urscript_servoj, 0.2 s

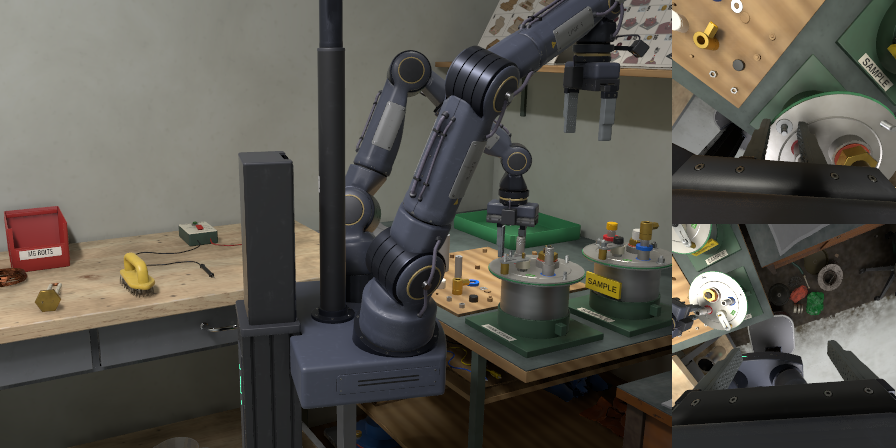R joints -18 17 16 59 -23 114 25, 413 -162 495, 0 0 -100, 0 -100 0, 110. L joints -23 26 -15 107 -16 52 72, 432 163 168, 0 0 -100, 79 -61 0, 34. Torso joints 566. Base. Camera -293 -1360 655, 19 95 -25, 98 -20 -1
servoj([-0.3108, 0.2954, 0.2737, 1.0322, -0.4074, 1.9930, 0.4445]) # right
rq_move(0) # right
servoj([-0.4087, 0.4616, -0.2657, 1.8594, -0.2853, 0.9147, 1.2591]) # left
rq_move(177) # left
set_torso([0.566])
set_base([0.000, 0.000, 0.0000])

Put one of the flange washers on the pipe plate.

servoj([-0.4167, 0.4401, -0.2658, 1.8458, -0.2832, 0.9513, 1.2597]) # left
set_base([0.000, 0.000, -0.0001])
